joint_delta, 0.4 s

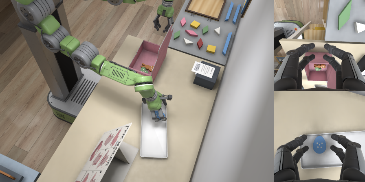R joints 8 20 54 24 38 -92 90, 708 -240 61, 38 13 -92, 31 -95 0, 66, tips 19 -41 146, 18 41 146, -18 41 146, -18 -41 147. L joints 15 -4 77 40 78 -154 -123, 523 260 111, 0 -21 -98, 100 2 0, 24, tips 18 20 146, 18 -20 147, -18 -20 147, -18 19 147. Torso joints 671. Base. Camera 801 -836 1179, -19 50 -85, 92 39 2

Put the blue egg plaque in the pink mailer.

R498511447496478561469500t500500500i500500500m500500500r500500500 L500499501500500500500501t500500500i500500500m500499500r500500500 B500500500
